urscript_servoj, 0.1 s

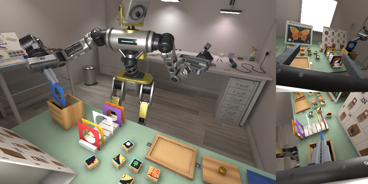R joints 42 49 -20 101 -87 84 -37, 487 -208 234, 26 69 -68, 93 -36 0, 1. L joints -31 16 75 139 -61 74 -41, 261 350 300, 86 -51 -7, -51 -86 3, 110. Torso joints 397. Base. Camera 943 281 501, -86 -21 -47, -26 97 5
servoj([0.7268, 0.8527, -0.3450, 1.7635, -1.5177, 1.4706, -0.6381]) # right
rq_move(252) # right
servoj([-0.5446, 0.2761, 1.3130, 2.4263, -1.0654, 1.2986, -0.7242]) # left
rq_move(0) # left
set_torso([0.397])
set_base([0.000, 0.000, 0.0000])

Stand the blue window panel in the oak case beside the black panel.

servoj([0.7140, 0.8506, -0.3478, 1.7630, -1.5243, 1.4604, -0.6454]) # right
rq_move(255) # right
set_base([0.000, 0.000, -0.0001])
